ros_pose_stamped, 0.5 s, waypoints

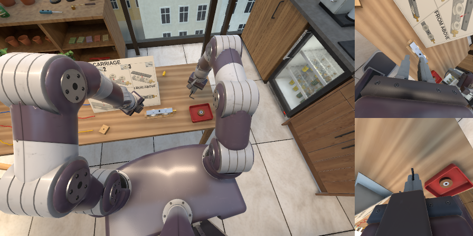R 519 -255 85, 9 14 -99, -69 -71 -16, 4. L 412 70 207, 37 -12 -92, 51 -80 31, 24. Camera 4 -17 834, 43 -11 -90, -26 -97 0
right_pose: {position: {x: 0.5191, y: -0.2549, z: 0.0852}, orientation: {x: -0.923, y: 0.375, z: -0.014, w: 0.082}}
right_gripper: {position: 0.0045}
left_pose: {position: {x: 0.4121, y: 0.0697, z: 0.2067}, orientation: {x: 0.936, y: 0.292, z: 0.160, w: 0.114}}
left_gripper: {position: 0.0243}

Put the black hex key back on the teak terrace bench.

right_pose: {position: {x: 0.5864, y: -0.3291, z: 0.0448}, orientation: {x: -0.963, y: 0.213, z: -0.162, w: -0.026}}
right_gripper: {position: 0.0000}
left_pose: {position: {x: 0.4193, y: 0.1106, z: 0.2012}, orientation: {x: 0.918, y: 0.358, z: 0.145, w: 0.093}}
